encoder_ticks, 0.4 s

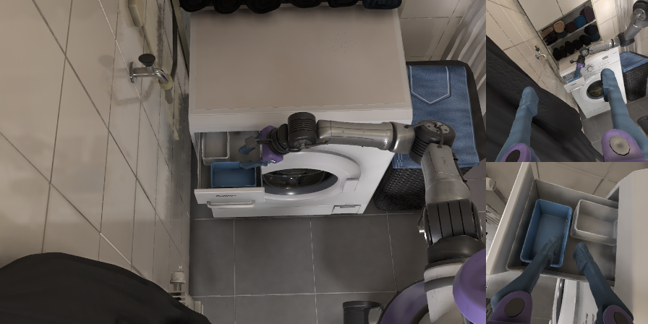R joints -20 51 26 109 -125 60 1, 453 -545 80, 66 -1 -75, -2 -100 -1, 24. L joints 44 22 -16 109 -72 74 -45, 447 60 397, -6 -100 -7, -98 8 -20, 100. Torso joints 170. Camera 424 41 1458, 2 -38 -92, -100 2 -3
1824,2629,2341,3283,627,2736,2058,24,2551,2298,1866,3283,1228,2892,1532,100,170

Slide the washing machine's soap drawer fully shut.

1853,2609,2310,3447,445,2862,2324,24,2551,2298,1866,3283,1227,2892,1532,100,170
